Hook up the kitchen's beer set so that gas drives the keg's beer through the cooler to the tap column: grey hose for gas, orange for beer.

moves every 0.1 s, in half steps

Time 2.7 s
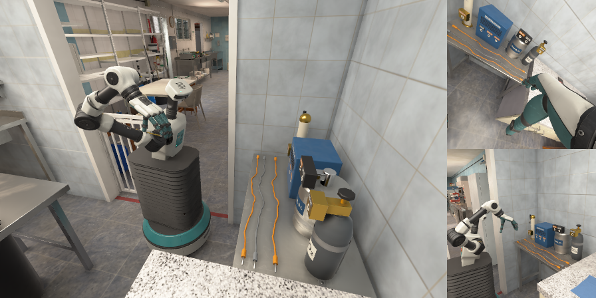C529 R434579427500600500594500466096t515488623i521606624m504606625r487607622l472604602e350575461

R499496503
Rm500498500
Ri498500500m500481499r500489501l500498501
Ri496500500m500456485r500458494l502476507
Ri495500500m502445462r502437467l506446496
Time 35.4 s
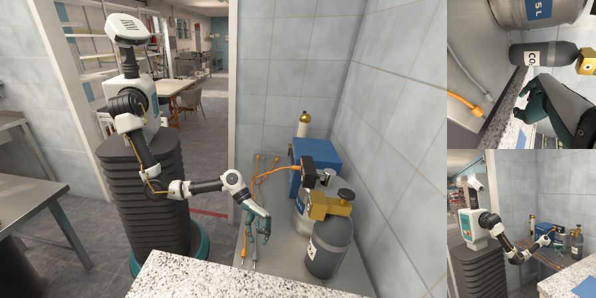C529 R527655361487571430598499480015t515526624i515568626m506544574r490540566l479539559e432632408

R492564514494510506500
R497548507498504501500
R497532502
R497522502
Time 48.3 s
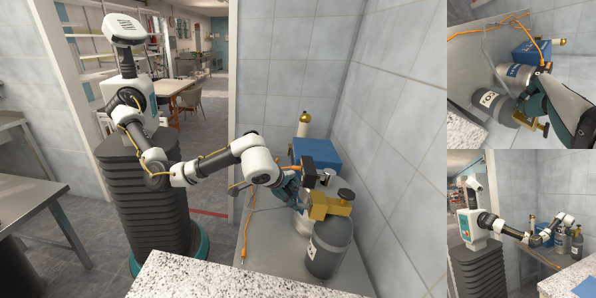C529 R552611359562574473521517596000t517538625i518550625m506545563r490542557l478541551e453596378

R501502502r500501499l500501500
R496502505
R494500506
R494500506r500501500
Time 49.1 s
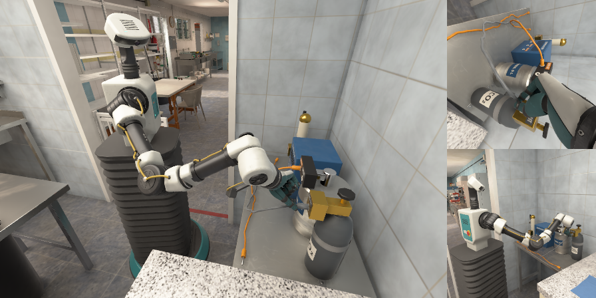C529 R551611360564572473521518596000t517538625i517551625m506545562r490543556l478542551e448596374

R496498505t504542476i509461474
Rt502531484i506472484m500499503r500499502l500499501
R494498506t500508495i501496496m500498507r500496504l501498505
R492496505t498491499i498514500m500500508r500498508
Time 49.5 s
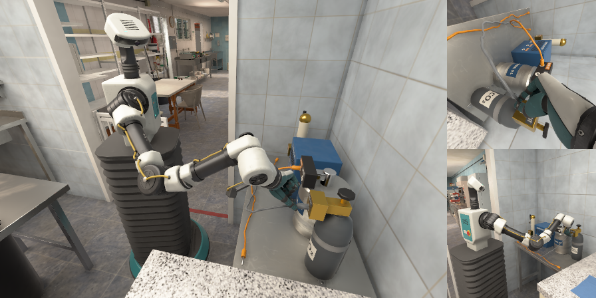C529 R551611360564572473521517596000t516537624i517552625m506544566r490541558l478541553e448596374

R489490505t499488500i499517500m500501507r500499507
R483482504t501487501i499516500m500500502l500500502
R476472503499502498500t500494500i499507500m500500502r500500502l500500502
R466466510502502499500t500499500i500501500m500500502
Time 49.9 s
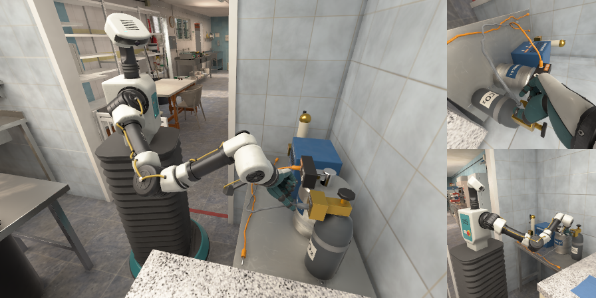C529 R548609360563572472522518596017t515525624i515569625m507544572r490540565l478540557e444595372

R454456525506502506500i500498500r500500501l500500502
R444450538511504514500
R437446550519508526500m500500501
R435448551524512534500l501499501
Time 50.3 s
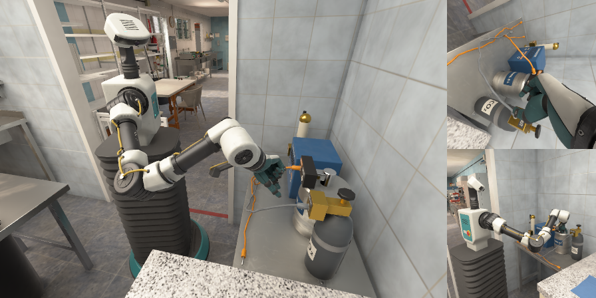C529 R537600367555580476524512596015t515526624i515568625m507544574r490540566l478540559e436589364

R441452545524514537500
R447460536519514533500
R458468524514512526500
R469478515508508521500
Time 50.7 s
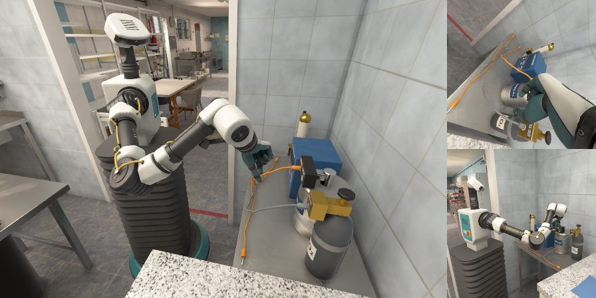C529 R525592374534593484531505595015t515526624i515568625m507544574r490540566l479539559e436584362

R482486509505504511500
hold
R498496504
hold
hold
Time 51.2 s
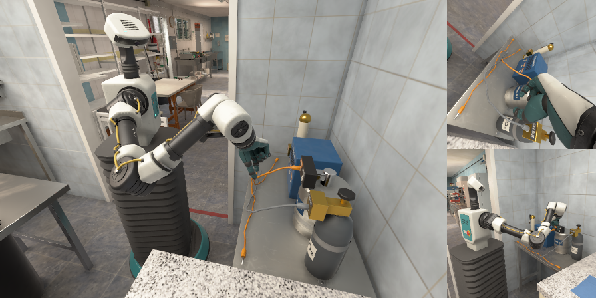C529 R523591375529595485533505594015t515526624i515568625m507544574r490540566l479539559e437583362

B500503501
B502511504
B504523507
B506534511
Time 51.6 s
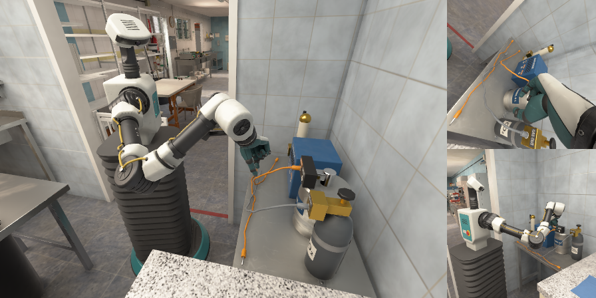C529 R525592382529595486531504595015t515526624i515568625m507544574r490540566l479539559e438583367

B507544515
B509554518
B510560520
B510564521
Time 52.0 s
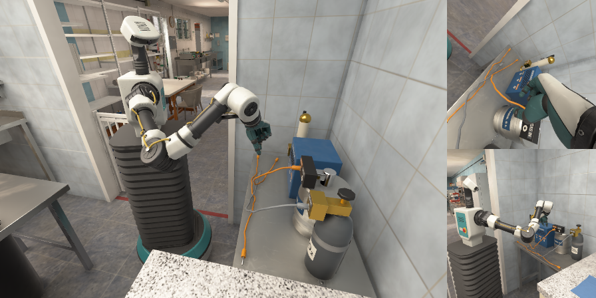C529 R533591415530595487526505596015t515526624i515568625m507544574r490540566l479539559e447584391

B510564522
B510565522
B510562521
B509556519
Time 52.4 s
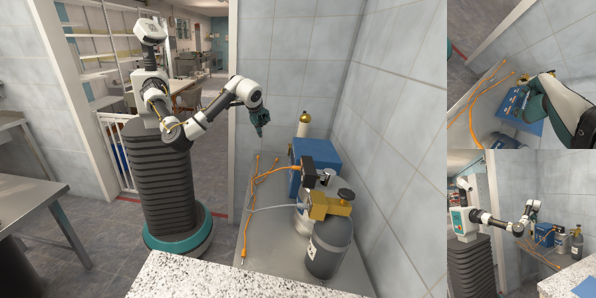C529 R539591447530595489520505598015t515526624i515568625m507544574r490540566l479539559e455583422

B508549516
B506541513
B505530510
B503518507
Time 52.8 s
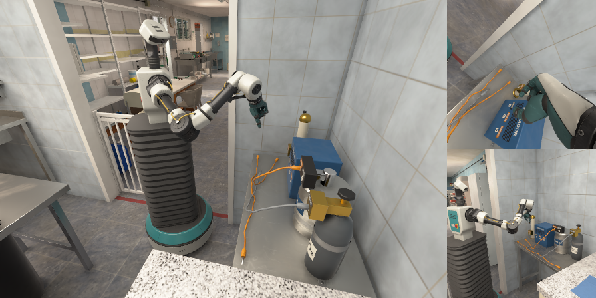C529 R542591472531595490516505599015t515526624i515568625m507544574r490540566l479539559e458583442

hold
hold
hold
hold
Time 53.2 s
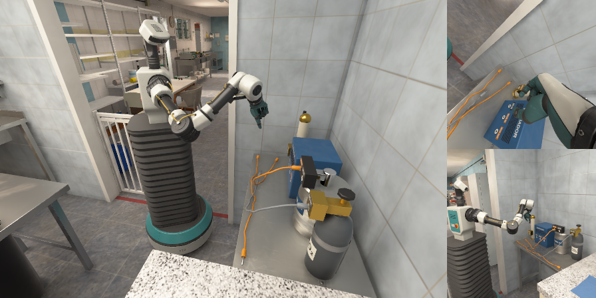C529 R542592471531595491516505599015t515526624i515568625m507544574r490540566l479539559e459583444

hold
hold
hold
hold
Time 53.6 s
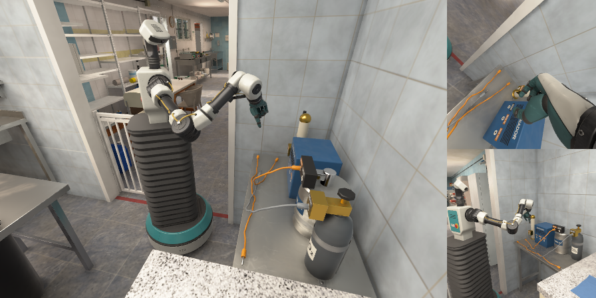C529 R542591473531595490516505599015t515526624i515568625m507544574r490540566l479539559e459583445

hold
R501504502503510503500
R503512503505522507500
R506520504508534510500
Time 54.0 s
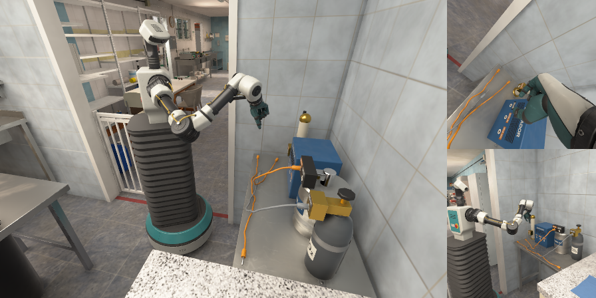C529 R543593473528596490523503597015t515526624i515568625m507544574r490540566l479539559e459584445

R509526505510542513500
R510528504514548514500
R511530506516552513500
R511532506518554512500
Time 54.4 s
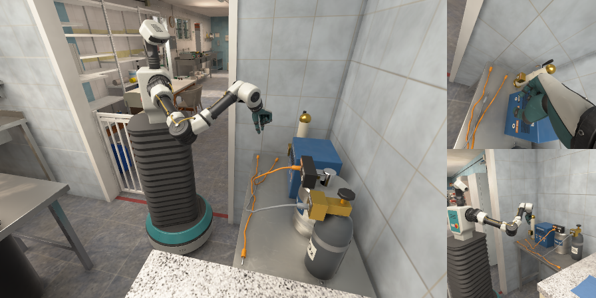C529 R545599473515599492553498584015t515526624i515568625m507544574r490540566l479539559e456586444

R511532506517552510500
R511530506521552509500
R512528508523552508500
R511528511525552507500
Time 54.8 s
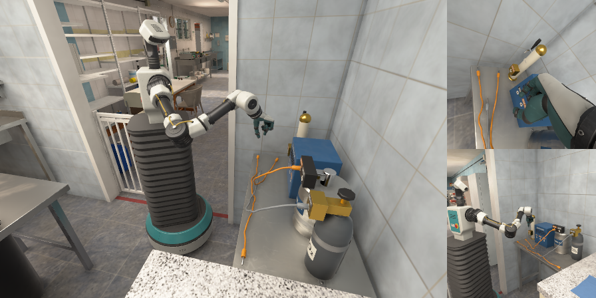C529 R547607475506600505584492554015t515526624i515568625m507544574r490540566l479539559e452589443

R512530512526550506500
R511530511528550506500
R511532511530548505500
R511536511532548504500
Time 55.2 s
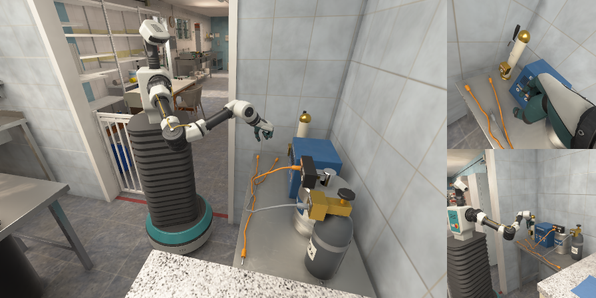C529 R550614477507597523597488519015t515526624i515568625m507544574r490540566l479539560e448592442

R510542509531548502500
R507554506533548501500
R503568503534546503500
R497588497528540506500
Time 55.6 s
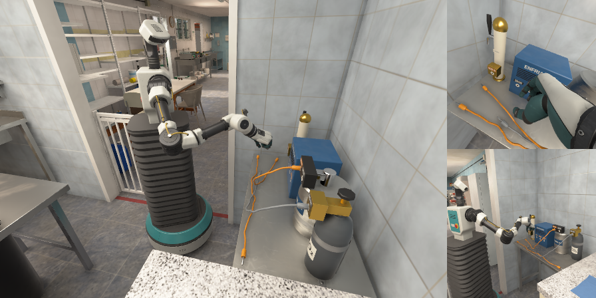C529 R552627479516590542598490484015t515526624i515568625m507544574r490540566l479539560e442599444

R492602492522534506500
R487608490516530506500
R482606492512526508500
R481596497509520505500
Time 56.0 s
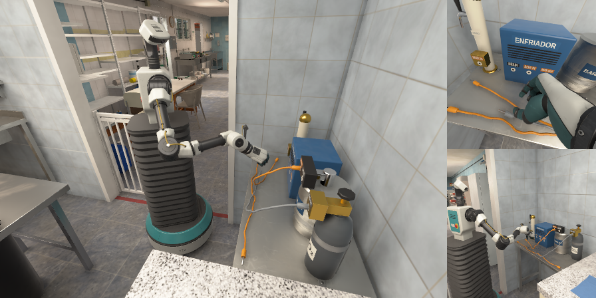C529 R549647477520586547594497465015t515526624i515568625m507544574r490540566l479539560e436612452

R487586499506514504500
R492570501
R496552502
R499534503
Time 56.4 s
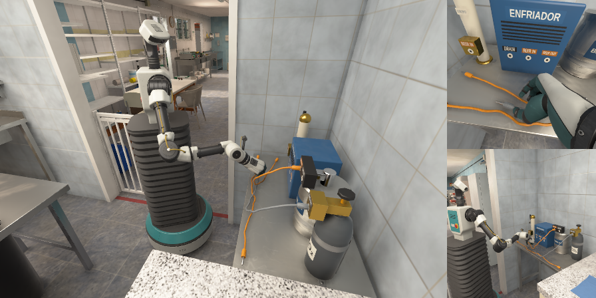C529 R547663477521585549591500460015t515526624i515568625m507544574r490540566l479539560e433620459

R499522503
hold
R497500503
hold
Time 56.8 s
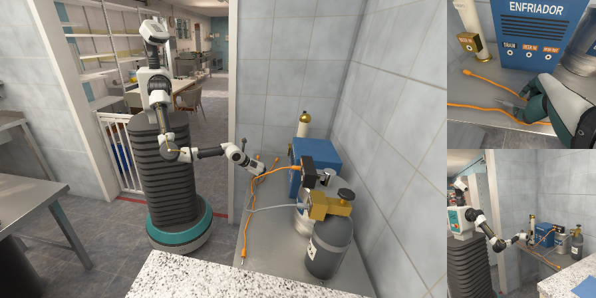C529 R547666477521585549591500460015t515526624i515568625m507544574r490540566l479539560e433622461

hold
hold
R508512514
R513528527
R516534532
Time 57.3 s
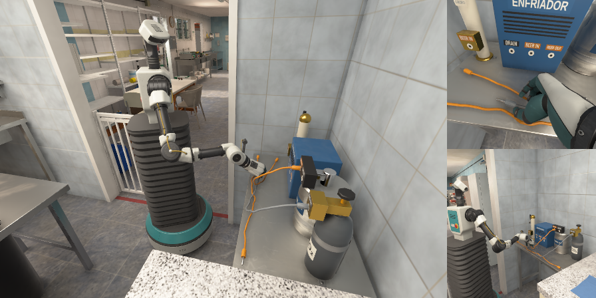C529 R549669479521585549591500460015t515526624i515568625m507544574r490540566l479539560e435625466

R512530528
R508520518
R503514512
R500506506
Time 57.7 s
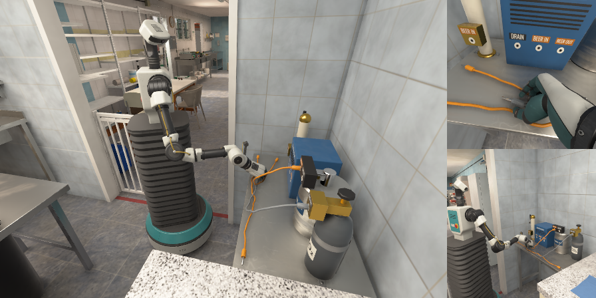C529 R551674483521585549592500460015t515526624i515568625m507544574r490540566l479539560e437628472

R500504504
hold
hold
hold
Rt499504500i500496500
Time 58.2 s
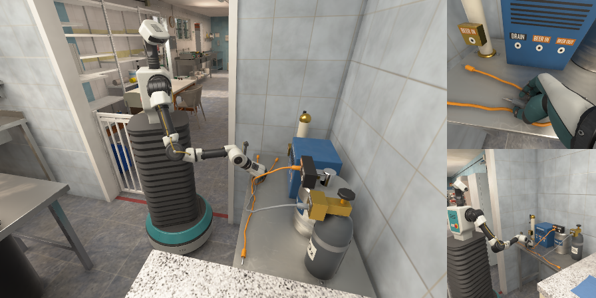C529 R551674484521585549592500460015t516526624i515568625m507544574r490540566l479539560e437628473

hold
Ri500496500
R499504503t499505500i500496500
Ri500496500
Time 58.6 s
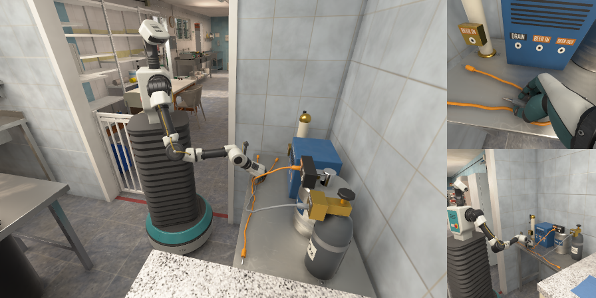C529 R551674484521585549592500460010t516529625i515562625m507544574r490540566l479539560e437628473

Rt499505500i500496500
Rt499506499i501496500
Rt499506499i501496500
Rt498502499i500499500
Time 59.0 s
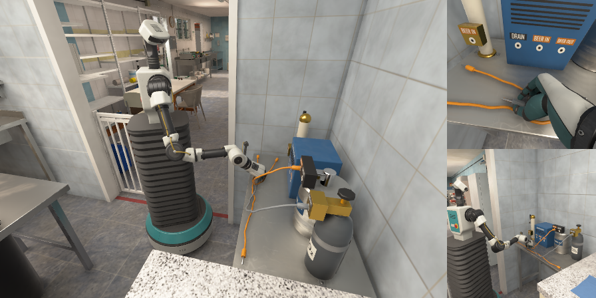C529 R551674484521585549592500460006t517531625i516560626m507544574r490540566l479539560e437628473

Rt500515496i502487496m500500499r500500499l500500499
Rt501527490i504475489m500500497r500500497l500500497
Rt502535484i506468483
R499498503m500500497r500500497l501500497
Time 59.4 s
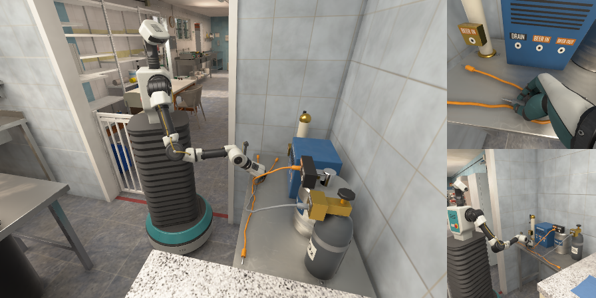C529 R551674484522585549592500460002t517533624i517557625m507544572r490540564l479539557e437628473

R499488503t502532486i505471485m500500497r500500497l501501498
R498470501t501526490i504476489m500500497r500500497l501501498
R497456499t500517493i503484492m500500497r500500497l500500498
R499436498498504501500t500514495i502487495m500500497r500501498l500500498
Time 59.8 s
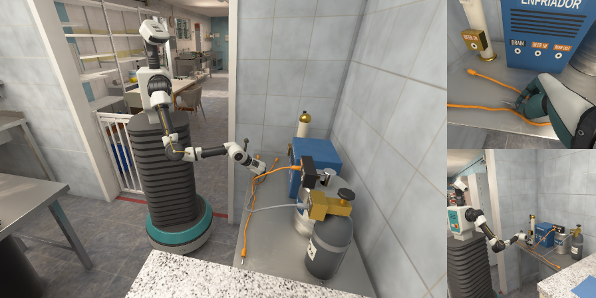C529 R551667483522585548591500459000t517541622i517551623m507544568r490540560l479540554e437627470

R496416495499508503500t500515494i502486494l500501499
R493422494499508503500t498499502i499502502m499499507r500500506l500499506
R495454498t498500502i498500502
R498488501500502500500i495499501
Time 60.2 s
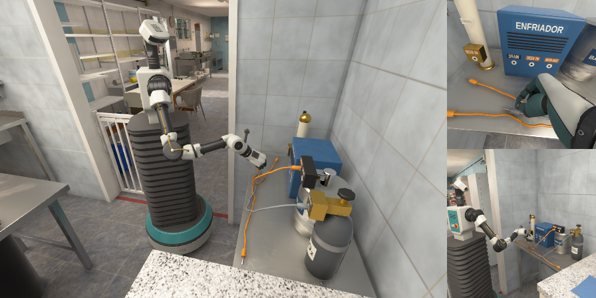C529 R550656482523586547589501455000t515540625i517553626m506543573r490540565l479539559e437623464

Rt500504498i500495498
Rt502519493i504481492m500500498r500500498l500501498
R499496503t503529487i505472486m501500497r500500497l501500497
Rt502519493i503484493m501500497l501501497
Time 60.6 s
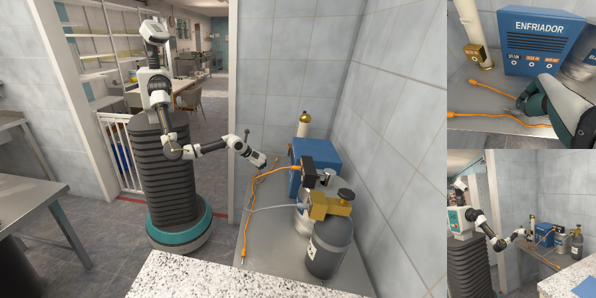C529 R550656482523585547589501455000t514542624i517550625m506543572r491540563l479539557e436623464

Rt502513496i502489496m500500497r500500498
R499504503500498500500t502507497i501494497m500500499
R500512504500496500500t501496499i500505500m500500501r500500501l500500501
R500522506500496500500t501486500i499516501m500500504r500500502l500499503
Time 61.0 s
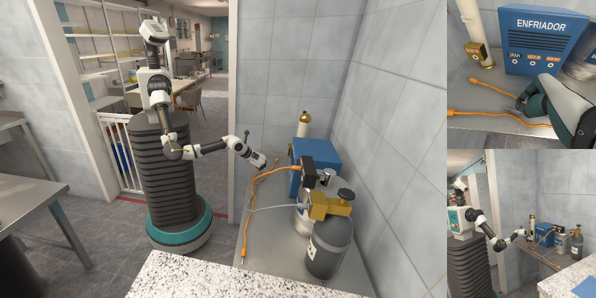C529 R550658483522585547590501456000t514538624i517551625m506543571r491540563l479540557e437624465

R501530508499496498500t500485499i498521501m500500504r499501503
R501534508501494497500t500488500i498515499r500500502
R499536507r500500502l500500501
R500536504500496500500t500499501
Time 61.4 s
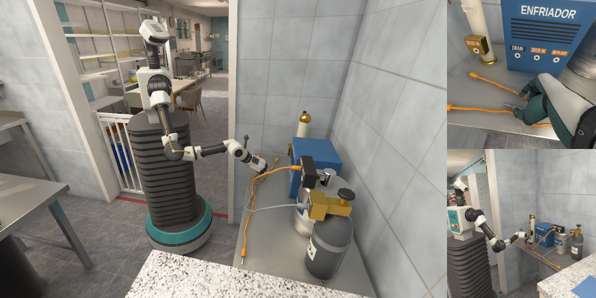C529 R551666484521585548591500459017t514525624i515569625m506543574r490540566l479539559e436626468

R498538505
R500530504
R499526503
R501518502t501501500
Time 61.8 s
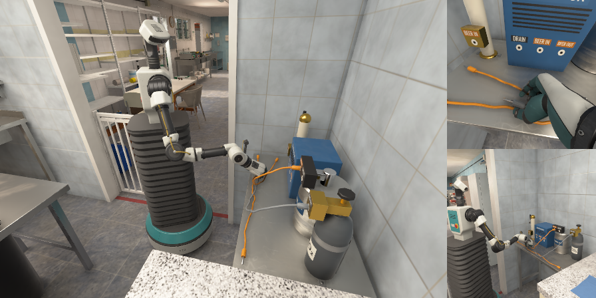C529 R551673484521585548592500460016t514525625i515569625m506543574r490540566l479539559e437628472

R498514501
R498508501
R498506501
hold
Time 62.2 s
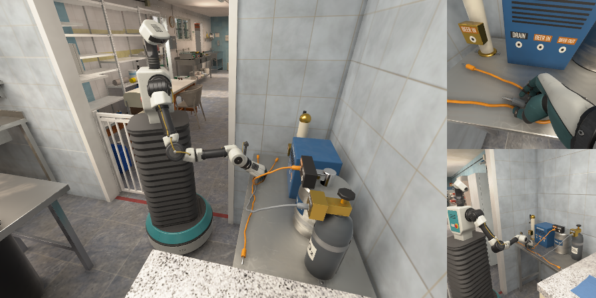C529 R551675484521585548592500460015t516526625i515569625m506543574r490540566l479539559e437628473

Rt499500500
Ri500499500
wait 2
Rt499505500i500495500
R499500503
Rt499505500i500495500
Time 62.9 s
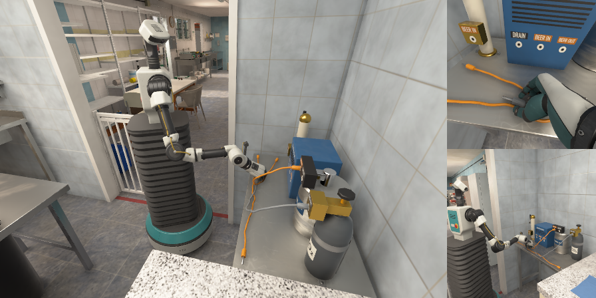C529 R551675484521585549592500460010t516529625i515564626m506543574r490540566l479539559e437628473

Rt499505500i500495500
Rt499505500i500495500
Rt499506500i500498500
Rt499507499i500500499
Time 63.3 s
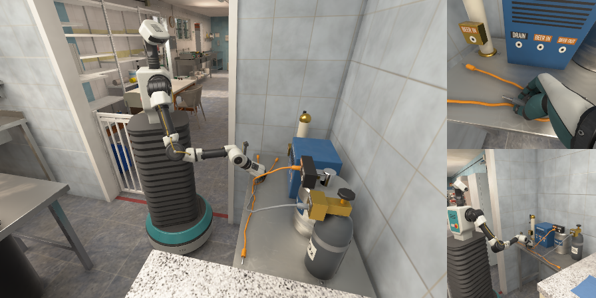C529 R551674484521585549592500460006t516532626i515562626m506543574r490540566l479539559e437628473

Rt500511497i502489497
Rt501523491i504476491m500500497r500500497l500500498
Rt503533485i507466485
Rt503535483i507466483m500500497r500500497l501500497
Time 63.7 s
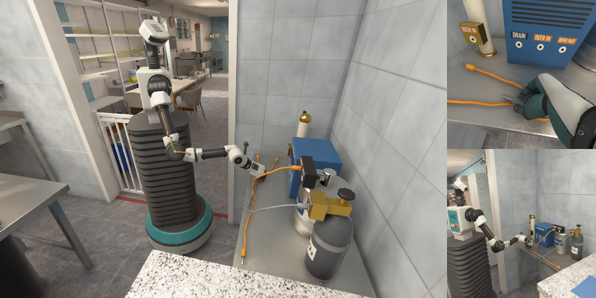C529 R551675484521585549592500460003t517533625i516559625m507543572r490540563l479539558e437628473

Rm500500497r500500497
Rm500500497l501501497
Rm500500497r500500497
R499496503m500500497r500500497l500500498
R499486503i507466483m500500497l500500498
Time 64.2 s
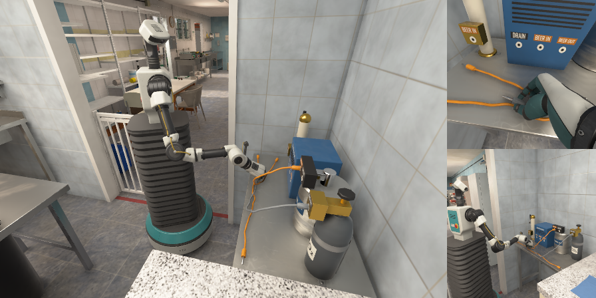C529 R551674484521585549592500460003t517534625i516560626m507544567r491540559l479540554e437628473

R500470500m500500497r499501497l500500498
R500452500
R499436498500502500500m500501497l500501498
R496422495500506500500
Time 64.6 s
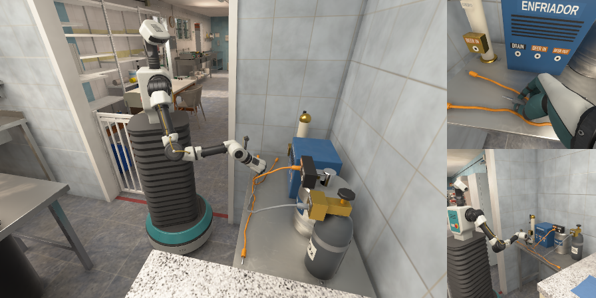C529 R551664484521585548591500459003t516534625i516560626m507544564r490541557l479541552e437626469

R494408492498510501500i507466482r500501499l500501499
R489398489496516502500
R487392484496524502500
R483396470494532500500r500502499
